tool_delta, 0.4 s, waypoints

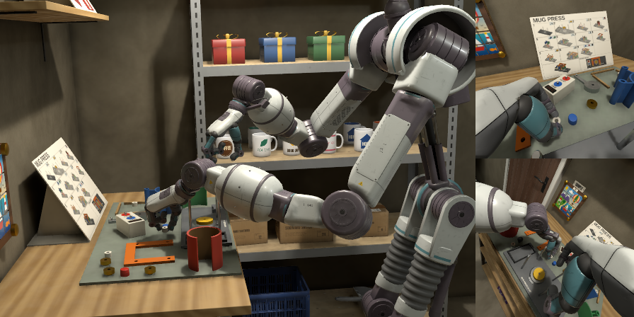R -59 404 1794, 0 100 0, -86 0 -51, 30, tips 24 23 135, 24 93 137, 8 54 93. L -250 582 1695, -5 90 43, 100 1 10, 6, tips 21 -37 154, 24 -72 156, 9 -54 84. Base. Camera 623, -1 22 98, 100 3 0

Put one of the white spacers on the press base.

R500500500500500500501t500501500i500500500m500500500 L535524405492500516494t501493499i501505498m500500501 B500500500
